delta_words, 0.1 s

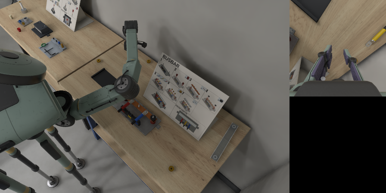R -73 975 968, 0 100 -1, 6 1 100, 35. Base. Camera 1086, 0 82 58, 100 0 0

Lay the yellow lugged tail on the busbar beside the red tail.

R left 7 down 1 away 62 tipaway 1 cw 14 B500500500
